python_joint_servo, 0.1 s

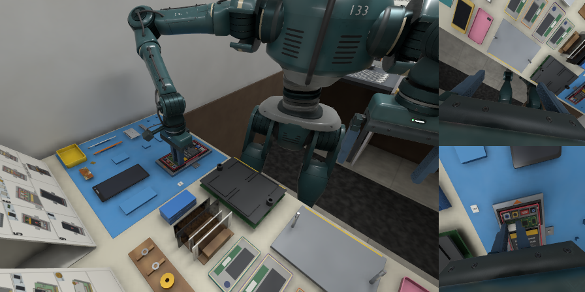R joints 76 76 -115 120 64 -59 73, 309 -335 31, 0 0 -100, -35 -94 0, 17. L joints 86 45 -76 118 -87 101 -106, 386 158 272, 0 0 -100, 0 -100 0, 110. Torso joints 458. Base. Camera 763 -2 532, -73 -29 -62, -40 92 3
right.servo_j([1.322, 1.318, -2.008, 2.097, 1.126, -1.036, 1.270])
right.gripper.move(0.017)
left.servo_j([1.506, 0.783, -1.329, 2.067, -1.518, 1.765, -1.858])
left.gripper.move(0.110)
torso.move(0.458)
base.move(0.000, 0.000, 0.000)

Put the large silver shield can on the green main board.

right.servo_j([1.319, 1.316, -2.009, 2.094, 1.125, -1.033, 1.270])
right.gripper.move(0.032)
left.servo_j([1.506, 0.783, -1.329, 2.066, -1.518, 1.765, -1.859])
